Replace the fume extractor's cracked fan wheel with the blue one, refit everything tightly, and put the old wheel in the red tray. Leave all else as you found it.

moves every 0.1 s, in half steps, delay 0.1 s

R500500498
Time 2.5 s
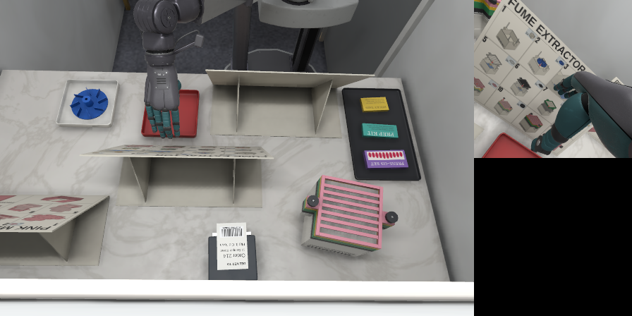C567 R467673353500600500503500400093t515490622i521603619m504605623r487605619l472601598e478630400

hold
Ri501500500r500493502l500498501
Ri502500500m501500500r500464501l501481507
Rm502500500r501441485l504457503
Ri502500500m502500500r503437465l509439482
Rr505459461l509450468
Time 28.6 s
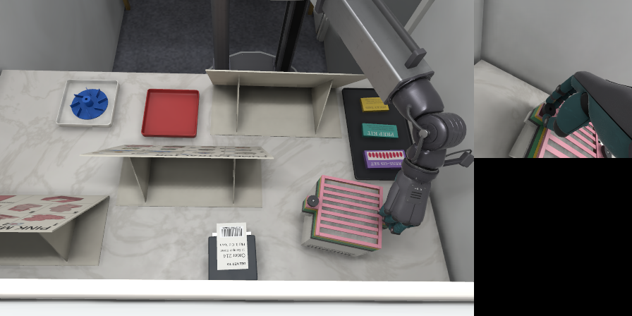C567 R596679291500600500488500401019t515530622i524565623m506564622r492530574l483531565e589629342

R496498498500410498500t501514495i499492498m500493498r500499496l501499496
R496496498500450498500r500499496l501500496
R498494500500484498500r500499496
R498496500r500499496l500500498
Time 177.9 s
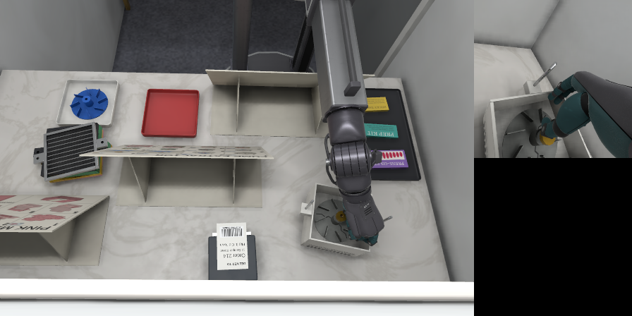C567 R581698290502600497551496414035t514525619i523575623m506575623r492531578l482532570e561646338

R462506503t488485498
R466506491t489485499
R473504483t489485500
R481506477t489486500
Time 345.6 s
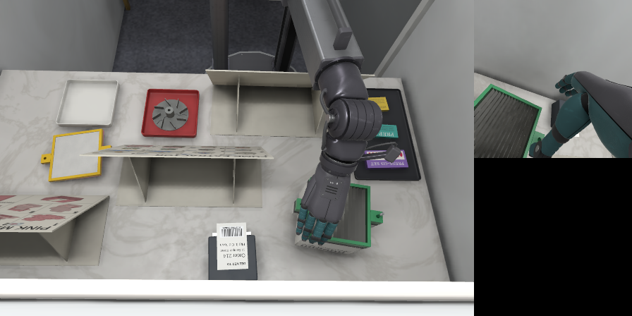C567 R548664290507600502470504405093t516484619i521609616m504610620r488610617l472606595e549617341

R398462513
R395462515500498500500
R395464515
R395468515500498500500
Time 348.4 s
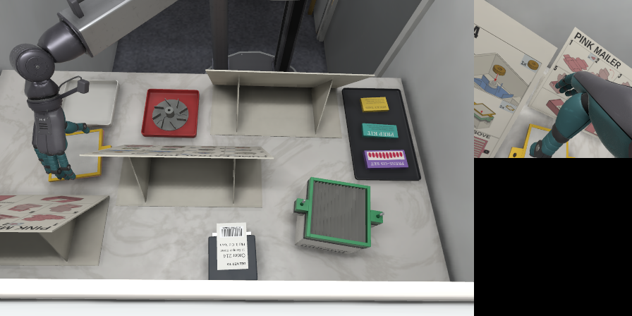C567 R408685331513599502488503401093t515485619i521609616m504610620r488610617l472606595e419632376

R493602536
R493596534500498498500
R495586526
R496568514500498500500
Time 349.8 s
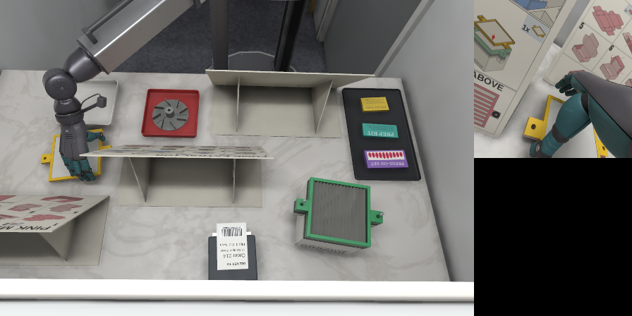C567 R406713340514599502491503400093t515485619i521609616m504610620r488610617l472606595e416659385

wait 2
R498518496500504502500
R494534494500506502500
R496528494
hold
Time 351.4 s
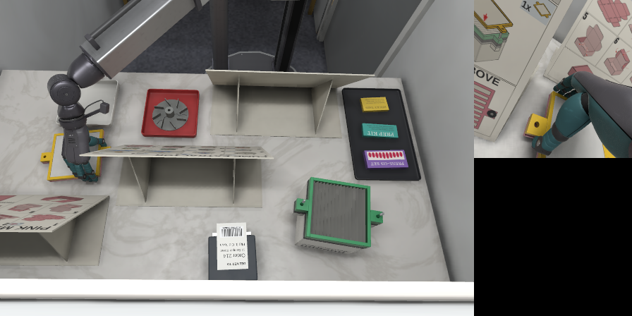C567 R405718340513599501488503401091t515494621i521600620m504599623r487601619l472597601e416663384

Rt500517502i500495501m500494501r501495501l500499500
Rt502545498i500484502m500486501r501492502
Rt504567488i499471501m500480499r500490502
Ri499469501m500478499r500490502
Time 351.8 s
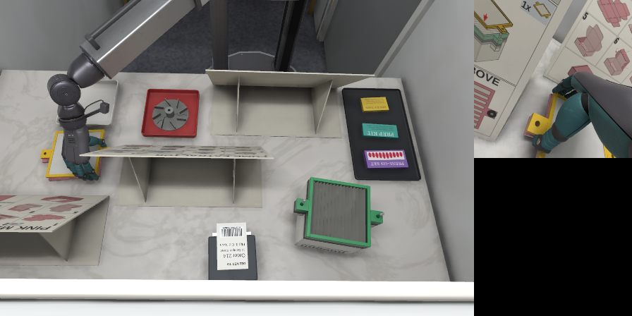C567 R405718340513599501488503401085t516497622i521595621m504597623r488600619l472595601e416663384

R502498498500498500500t503564485i499465500m501473497l500498501
R504496498500494500500l500497502
R504494498500492502500t498553482i500496500m503465497r502489502l500494503
R504490498t495543487i500501501m503467498r503490502l500492503
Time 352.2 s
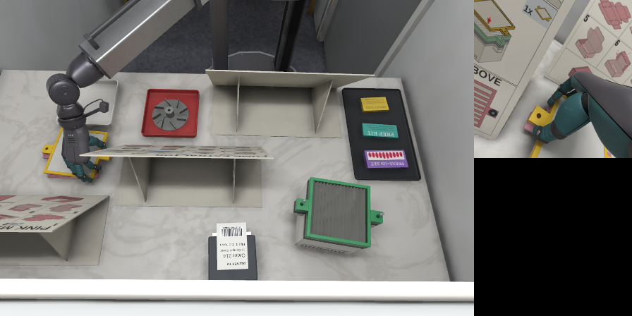C567 R406717340513599502491503400061t521507624i520562622m502604622r486604619l472594602e416663384

R502484498t492534492i500507502m503469499r503490502l500493503
R502476498t490523495i500509501m503471500r503491503
R502478500t489514497i501514500m503474500r503492502
R502488500t492507499i501516500m502478501r502493502
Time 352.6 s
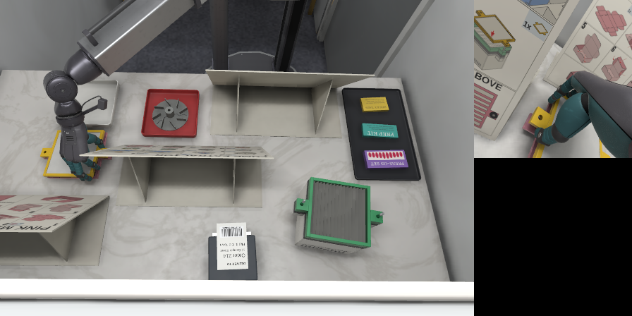C567 R406713340513599502492503400068t516504623i520571624m504603622r488604619l472586605e416660384

R500496498t496504499i501514499m501481500r501496501
Rt499504500i500510499m500483501r499496501
Rt501504500i500507499r499498501
Rt502504500
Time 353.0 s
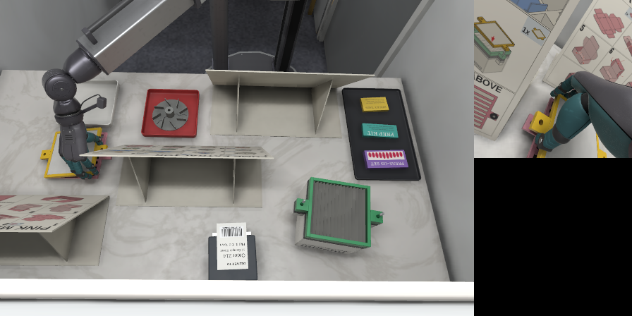C567 R406712340513599502492503400080t513498622i521588623m505598623r488601619l472586605e416658384

R502506500t501506500m500486500
R502516500t501512500i500497500m500483499
R502522498t500522500i500492501m500481499r500499500
R504524498t500526499i500490501m500480499
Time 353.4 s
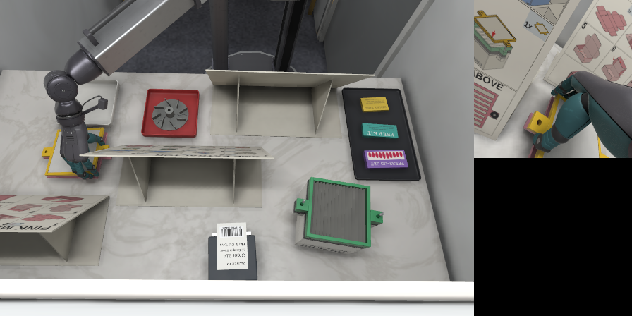C567 R406715340513599502492503400080t516497622i521588623m504597623r488600620l472586605e416660384

R504520498t498519500i500496501m501484500
Rt498514500i500502500m501485500
Rt497510500i500506499m501485500
Rt497508500i500506499m501486500r499500500
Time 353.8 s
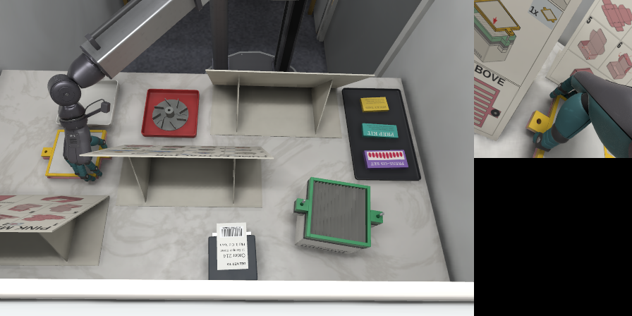C567 R407718339512599502492503400077t516499622i521584623m504598623r488600620l472586605e416663384

Rt497506500i500505499
Rt496489499i500515496m500512499r500508498l500513495
Rt495481497i500514497m500514499l500515494
Rt495477493m499516497r500508498l500514494
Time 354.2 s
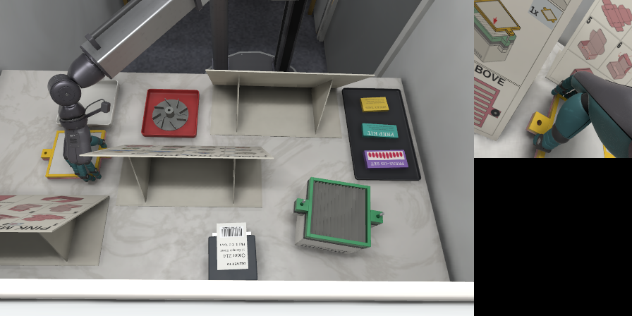C567 R407718340512599502492503400089t514494622i521595621m504601623r487604619l472591603e417663384

Rt498491498m499507499r500505499
Rt501505501m500498500r500502499
Rt502512504m500494502
hold
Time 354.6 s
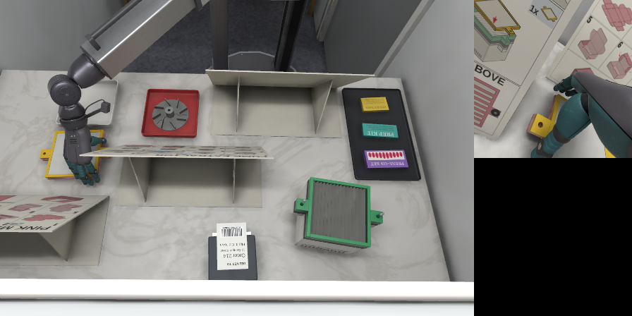C567 R407718339513599502492503400093t511482620i521602619m504610622r488610617l472601599e417663384

Rt500505501
Rr499501500
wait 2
R498500500500508500500
R492500500502514500500
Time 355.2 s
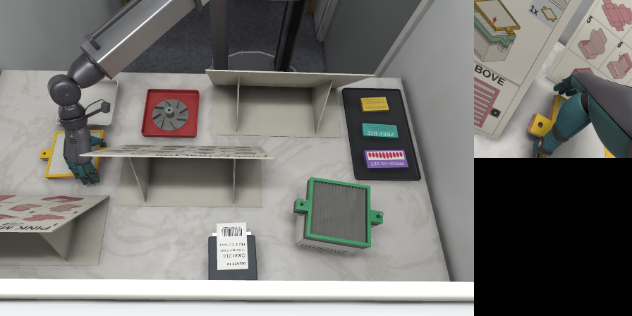C567 R407718339513599502492503400093t512490622i521602619m504607623r487611617l472601599e416663384

R490500500502518498500
R492500498502516498500
R496500498502510500500
hold
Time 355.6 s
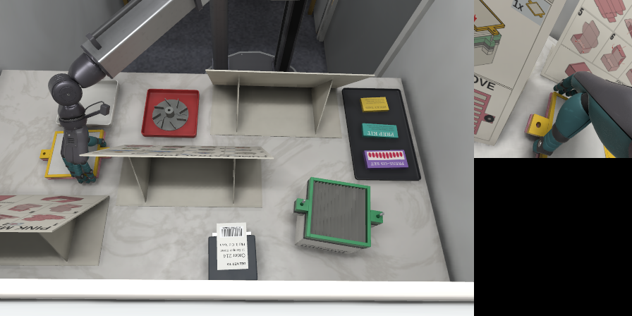C567 R405718340514599502481504402093t512490622i521602619m504607623r487611617l472601599e417663384

hold
Rt500502500i500494502m500492500
Rt502512500i500487503m500486500
Rm500486500
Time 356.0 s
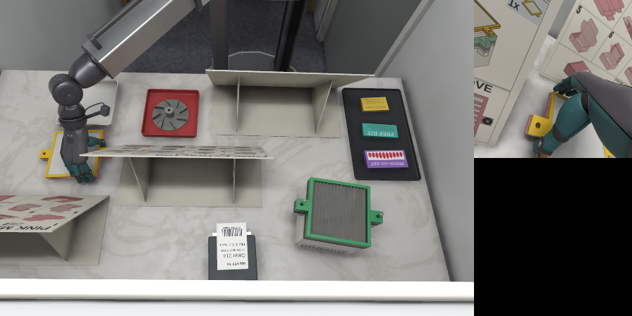C567 R404718339514599502479505402093t512491622i521599620m504603623r487611617l472601599e417663384

Rt502511500i500491502m500490500
Rt502516499i500487502m501485499
Rt502521497m501482499
Rt503526495
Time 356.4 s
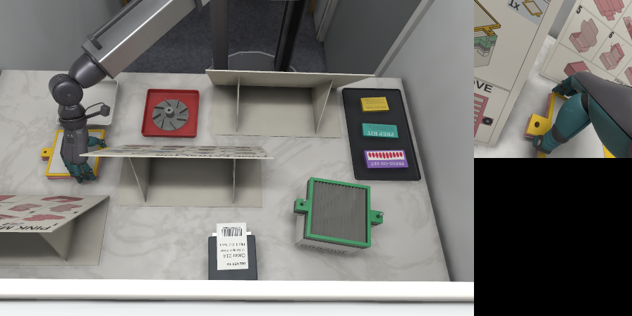C567 R404718339514599502479505402086t515495622i521595621m504598623r487611617l472601599e417663384

Rt501527494
Rt500527493m500482499
Rt498527493
hold
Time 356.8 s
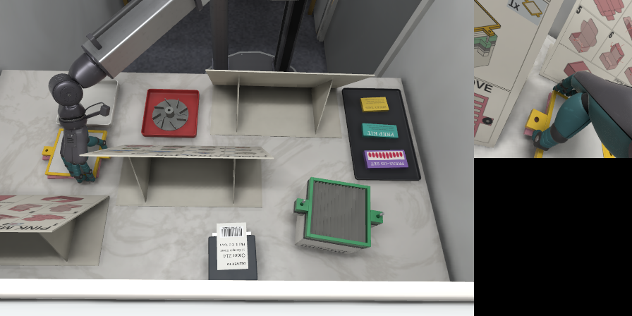C567 R404718340514599502479505402085t520501622i521601620m503602622r487611617l472601599e417663384

hold
hold
hold
Rt492496501r500494502
Rt490494500
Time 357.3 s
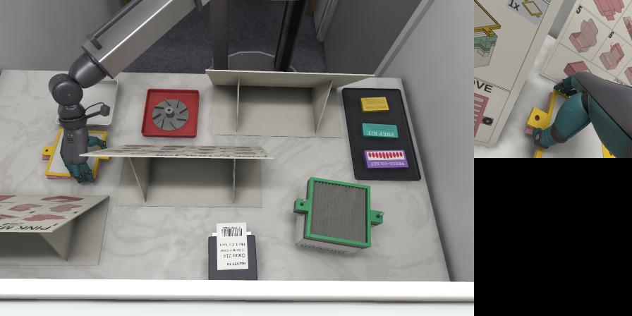C567 R404718340514599502479505402085t520503622i521603619m503604621r487611617l472601599e417663384

Rt489493500r500494501
Rt492503499i500488502r501494501
Rt497511500i500494501m500488499r501494501
Rt500513500i500497500m500491499r501492501
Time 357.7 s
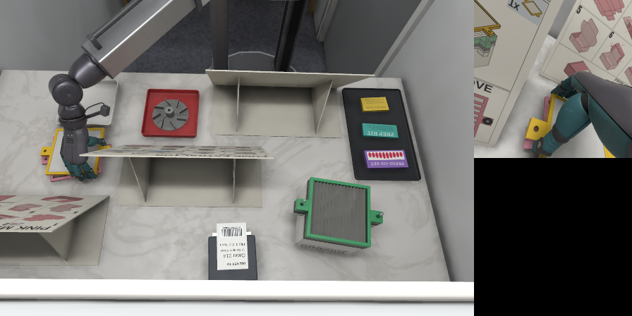C567 R405718339514599502479505402087t512489621i521589623m504592622r487604619l472601599e417663384

Rt502512501r500494500
hold
Rt500510501r500496500
Rt498510501r500494500
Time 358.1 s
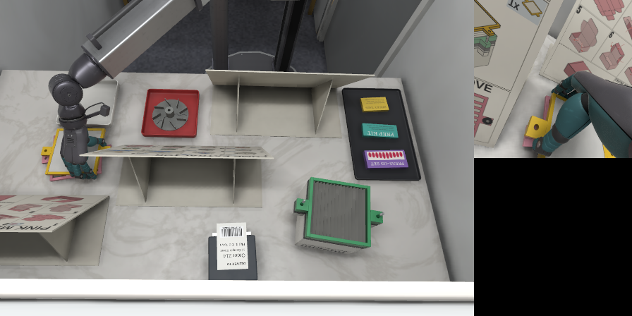C567 R404718340514599502479505402086t514491621i521592622m503594622r487598619l472601599e417663384

Rt497510501r500492500
Ri500494501r500491500
Rt496511500i500493501r500491501
R500496500500500502500i500492501r501491502
R500492500
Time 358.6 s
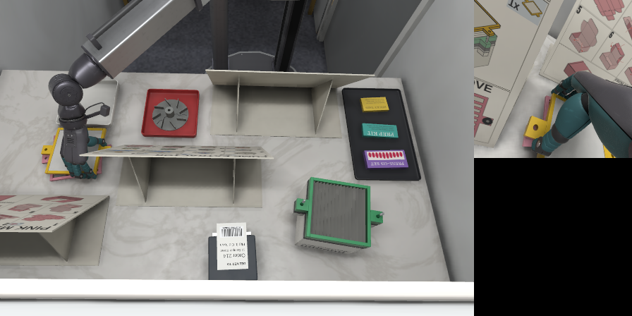C567 R404718339514599502479505402086t515491621i521591622m503593622r487595619l472601599e417663384

R502488498500500504500
R502486498
R502480498500500504500
R502476500
